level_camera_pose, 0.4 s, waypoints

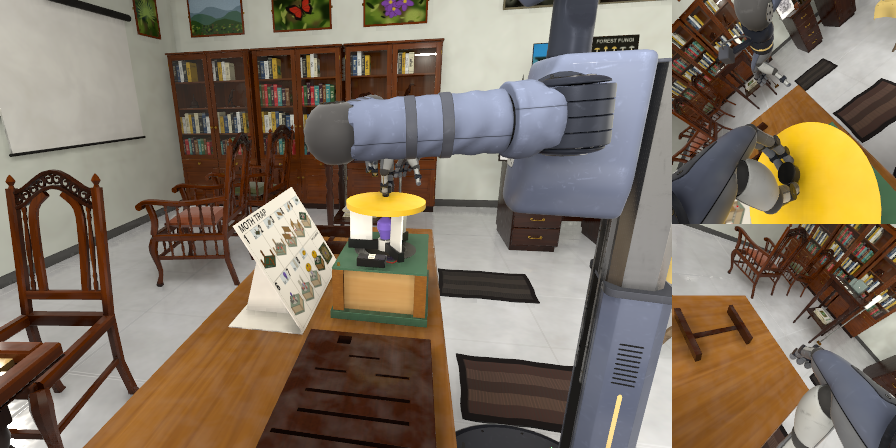R 232 261 1298, -5 100 -1, -30 0 95, 96, tips 14 -27 114, 21 121 115, 4 122 115, -12 122 112, -28 115 94. L 123 217 1003, 3 100 1, -23 2 -97, 22, tips 16 -27 125, 24 -64 126, 7 -64 125, -10 -43 56, -22 -42 51. Base. Camera 501, -1 30 95, 100 2 0
R558565575495600499470500595096t500500500i500500500m500500500r500500500l500500500 L531554501503600501477502403022t500500500i500500500m500500500r500500500l500500500 B500500500

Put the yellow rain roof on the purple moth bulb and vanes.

R558565574495600499471500596096t502499500m500500501l499503497 L531555500503600501477502403007t502484495i498510497m499507497 B501500500
